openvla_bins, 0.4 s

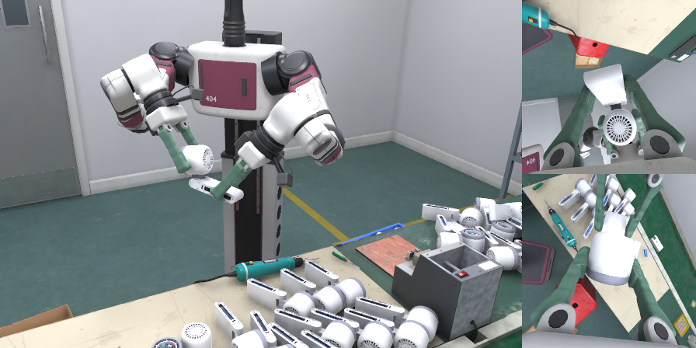R -146 -26 973, 48 88 1, -36 20 -91, 58. L -73 29 955, -64 67 38, -35 19 -92, 45. Camera 710, 1 -92 -40

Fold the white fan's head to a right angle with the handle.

136 127 125 147 116 177 124 128 128 129 128 128 128 90
